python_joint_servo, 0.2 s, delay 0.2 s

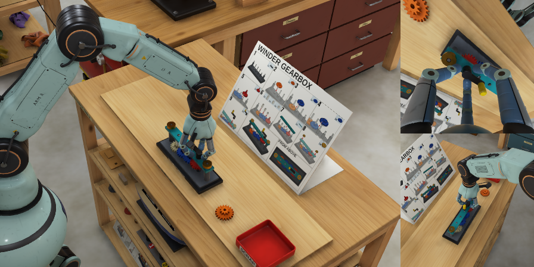R joints 27 26 98 5 50 -121, 440 -228 112, -1 1 -100, -3 100 1, 26, tips 0 -21 147, 18 10 146, -18 10 146. Torso joints 279. Base. Camera -288 -1022 1222, 49 53 -69, 75 -66 2
arm.servo_j([0.472, 0.448, 1.711, 0.082, 0.874, -2.118])
arm.gripper.move(0.026)
arm.move_thumb(0.000, -0.021, 0.147)
arm.move_index(0.018, 0.010, 0.146)
arm.move_middle(-0.018, 0.010, 0.146)
torso.move(0.279)
base.move(0.000, 0.000, 0.000)

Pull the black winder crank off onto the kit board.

arm.servo_j([0.472, 0.451, 1.713, 0.083, 0.869, -2.119])
arm.gripper.move(0.018)
arm.move_thumb(0.000, -0.017, 0.147)
arm.move_index(0.014, 0.008, 0.146)
arm.move_middle(-0.014, 0.008, 0.146)
